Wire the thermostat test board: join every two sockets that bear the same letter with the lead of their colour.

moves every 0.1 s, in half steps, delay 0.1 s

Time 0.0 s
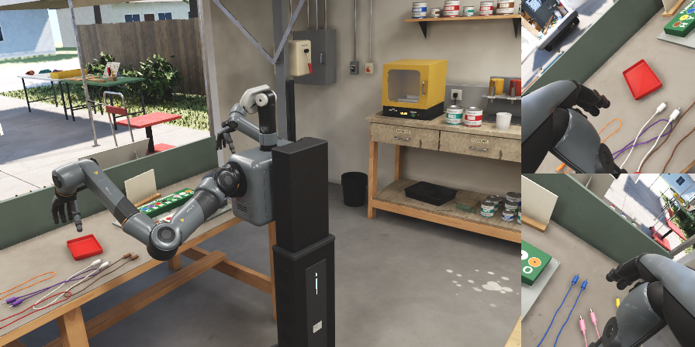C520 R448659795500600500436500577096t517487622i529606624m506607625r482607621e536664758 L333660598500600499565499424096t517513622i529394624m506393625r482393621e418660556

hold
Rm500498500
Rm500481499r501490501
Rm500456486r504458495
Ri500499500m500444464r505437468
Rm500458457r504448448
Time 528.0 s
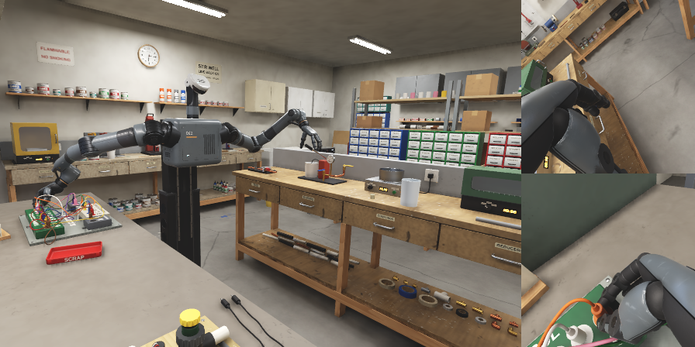C510 R221612618504565424406529519000t514535623i524557625m506545564r486543556e300534601 L575539707500600501432499574096t517513622i529394623m506393625r482393621e489539746

Rt502495500i500506500m500500506r500499506
Rt502494500m500501506r500499506
R500504498t502495500i501505500m500500504r500500505
Rt501498500i500502500
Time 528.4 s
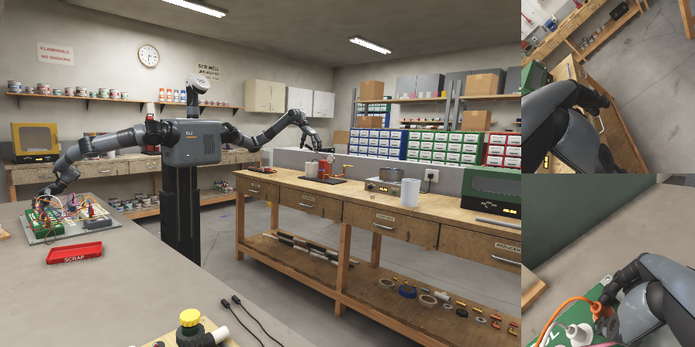C510 R221613617504565424406529520007t517530623i525563625m506544573r487541564e300534601 L575539707500600501432499574096t517513622i529394623m506393625r482393621e489539746

Ri500500501
Ri500499500m500500501
Ri500499500
R500494500500500502500
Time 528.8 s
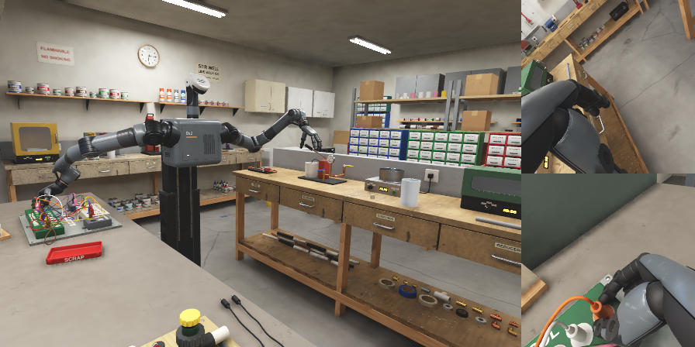C510 R221613618504565424406529519008t517529623i525563625m506543575r487541567e300534601 L575539707500600501432499574096t517513622i529394623m506393625r482393621e489539746

R500486498500500506500
R500478496501500508500
R502476496499500508500
R502476496499500508500
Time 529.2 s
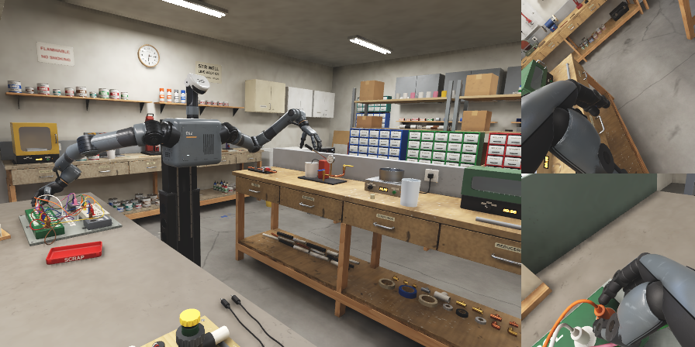C510 R221610617501566425405524520008t517529623i525563625m506544575r487541567e300533599 L575539707500600501432499574096t517513622i529394623m506393625r482393621e489539746

R502478498501500508500
R500482496500500506500
R500492498
hold
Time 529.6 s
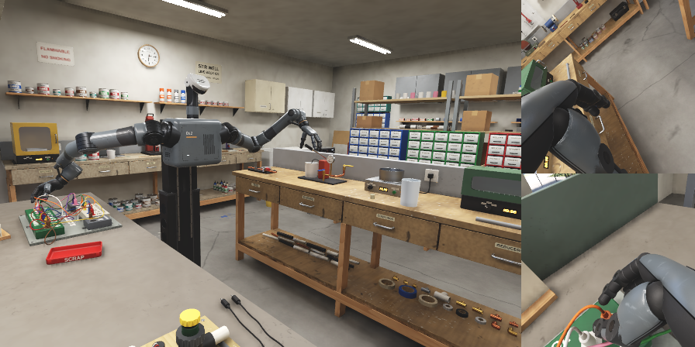C510 R221606616498566425404520520008t517529623i525563625m506544575r487541567e300530596 L575539707500600501432499574096t517513622i529394623m506393625r482393621e489539746

hold
Rt500502500i500497500
R500500502t500504500i500495500
R502502504
Rt499504500i499495500
R500502502t499504500i499495500
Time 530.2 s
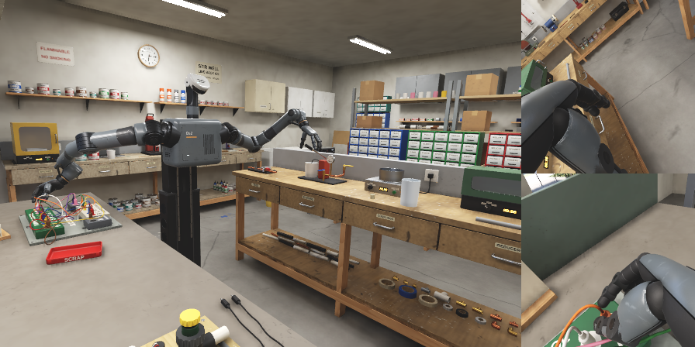C510 R221606617498565424404520520002t517532623i525559625m506544575r487541567e300530597 L575539707500600501432499574096t517513622i529394623m506393625r482393621e489539746

R500502500t500504500i500495500
R500504500t500504500i499494500
R500508500t500504500i500499500
R500510500t500502500i500496499
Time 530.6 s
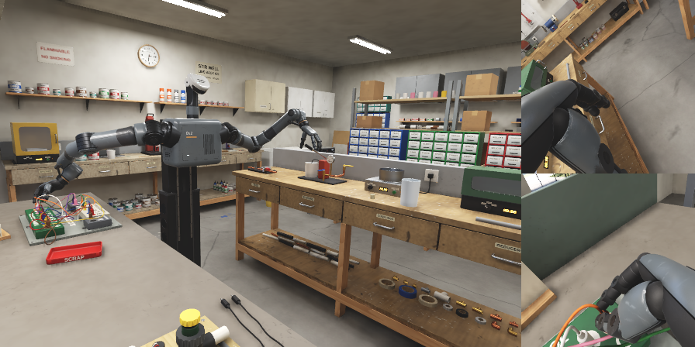C510 R221607617498565424404520520000t517536624i524555626m506544575r487541567e300530597 L575539707500600501432499574096t517513622i529394623m506393625r482393621e489539746

R500512500t501507498i499490496m500500499r500500499
R500516500t502514496i499485494m500500497r500500497
R502520498t502517494i499484493
R502522498m500500497r500500497
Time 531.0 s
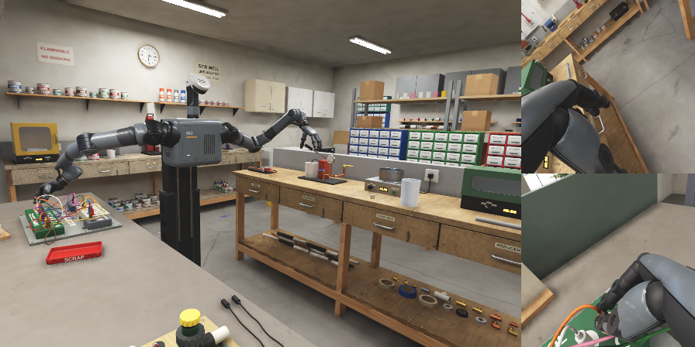C510 R221608617498565424404519519000t517535624i524551625m506544573r487541565e300531598 L575539708500600501432499574096t517513622i529394623m506393625r482393621e489539746

R502526498m500500497r500500497
R502532498t501518495m500500497r500500497
R502534498
R504536498m500500497r500500497
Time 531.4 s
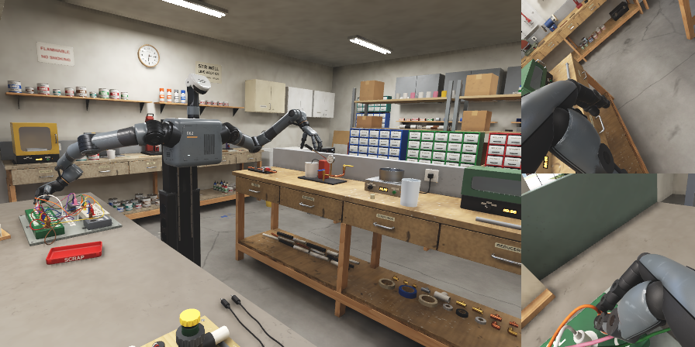C510 R220608617497565424404519519000t518534624i524551625m506544570r487541561e300532599 L576539708500600501432499574096t517513622i529394623m506393625r482393621e489539746

R506540498
R506544496502500498500
R492508497500500498500m500500497r500501498
hold
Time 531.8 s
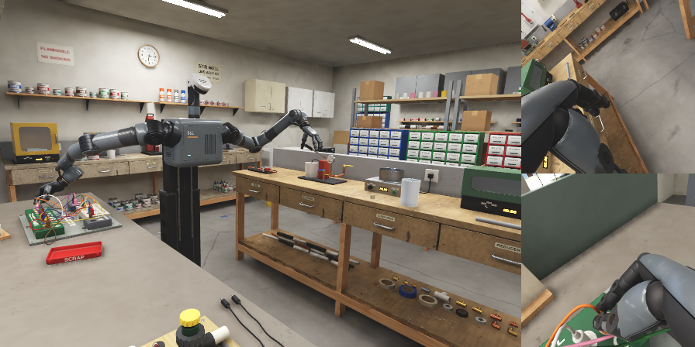C510 R220608617497564423404519519000t519534625i524551625m506544567r487541559e300532600 L576540708499600501432499574096t517513622i529394623m506393625r482393621e489539746

R494510496 L490492497
Rt502521494i499486494m500501498r500501499
hold
hold
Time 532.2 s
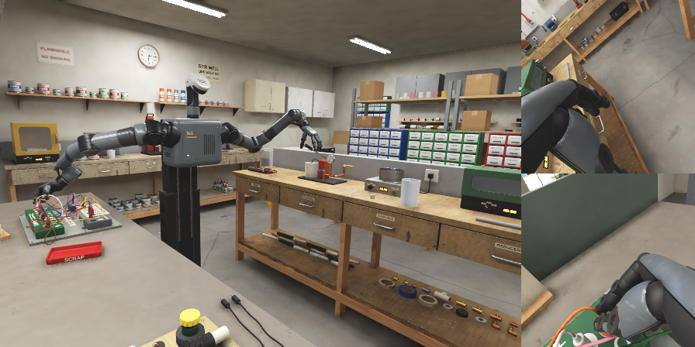C510 R220608617498564423404520519000t517533625i524549624m506544564r487542557e300532600 L575539708500600501432499573096t517513622i529394623m506393625r482393621e489539746

R496504498500500500500
hold
hold
hold
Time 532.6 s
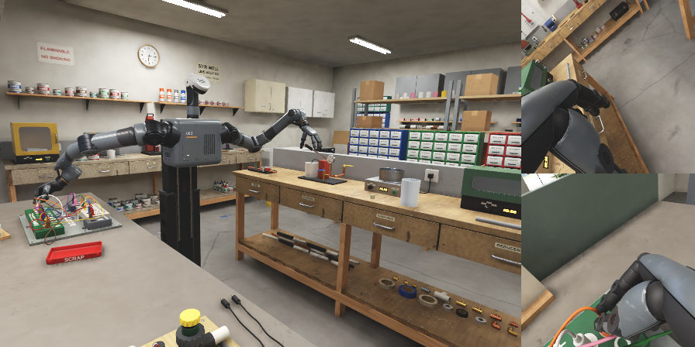C510 R220608617498564423404520519000t516533625i524549624m506545563r486543557e300532600 L575539708500600501432499573096t517513622i529394623m506393625r482393621e489539746

R498504498
R498502500500500500500
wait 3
Rt502520494i499487494
Rt502513496i500495498m500499503r500499502
Rt501502498i501507500m500500506r500498506
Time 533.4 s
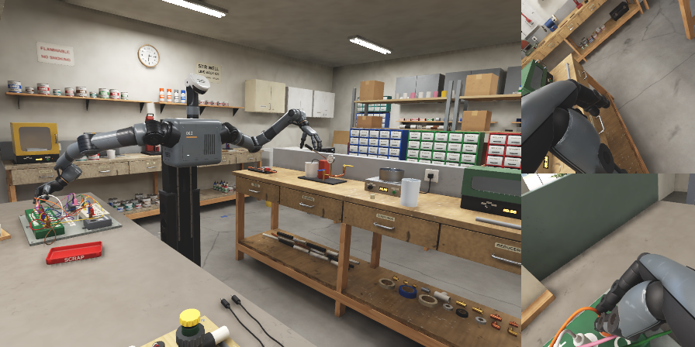C510 R220608617499564423404520519000t516533625i524549624m506545563r486543557e300532600 L575539707500600501432499574096t517513622i529394623m506393625r482393621e489539746

Rt501496499i501515501m500498509r500499506
Rt500494499i501515500m500499508r500499506
Rt500495499i501510500m500500506r500499505
Rt500496499i500503500
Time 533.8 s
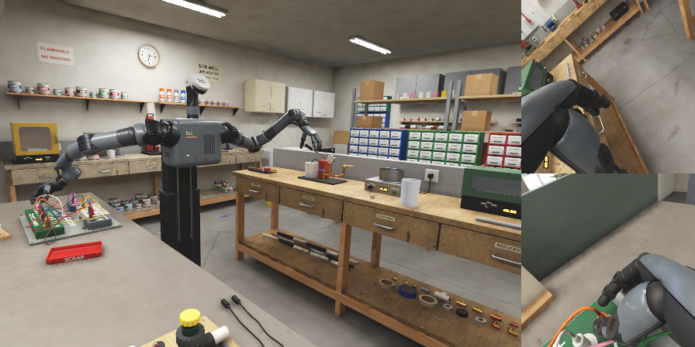C510 R219608617498564423404520519007t517529624i525563625m506543573r487541564e300532600 L575539707500600501432499574096t517513622i529394623m506393625r482393621e489539746

Rt500499500r500500502
Rt500501500
hold
R500496504
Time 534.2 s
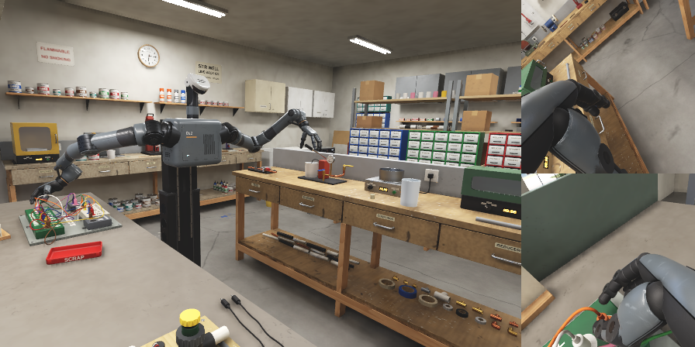C510 R219608617498564423404520519010t517528623i525565625m506544575r487540567e300532600 L575539707500600501432499574096t517513622i529394623m506393625r482393621e489539746

R499482520502500502500
R504460532502504502500
R520430531504518500500
R540418519506532496500
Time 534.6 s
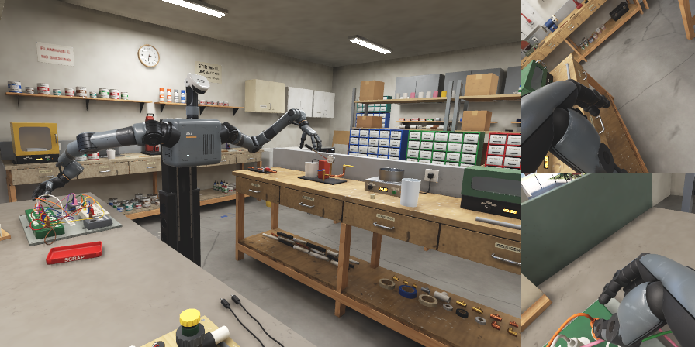C510 R220602622496565424404519522009t517528623i525565625m506544575r487540567e300530600 L575539707500600501432499574096t517513622i529394623m506393625r482393621e489539746

R562442499512548493500
R581474484517558491500
R600492474525558486500
R614496473533552482500
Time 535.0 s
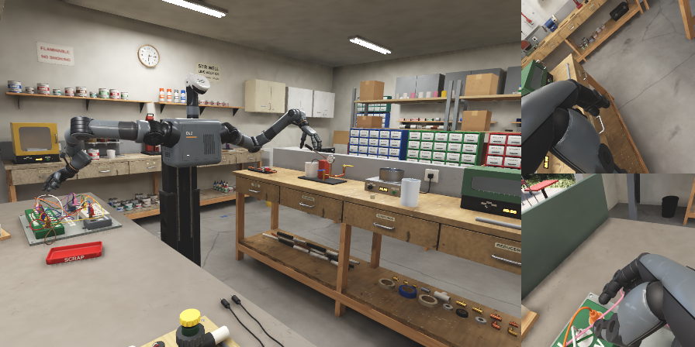C510 R233592622473573437420519557009t517529623i525565625m506544575r487540567e306512580 L575539707500600501432499573096t517513622i529394623m506393625r482393621e489539746

R624496473541544479500
R630496470546532476500
R630496468552520476500
R620498469556510474500
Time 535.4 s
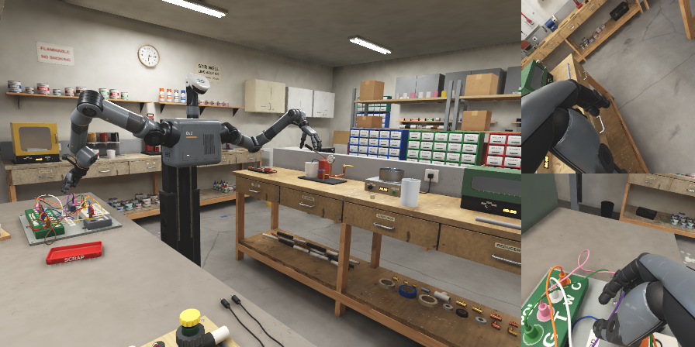C510 R260592617472592471442507581009t517529623i525565625m506544575r487540567e324487565 L575539708500600501432499573096t517513622i529394623m506393625r482393621e489539747

R604500470560500473500
R590502471562492475500
R580504474565488481500
R578504474563484487500
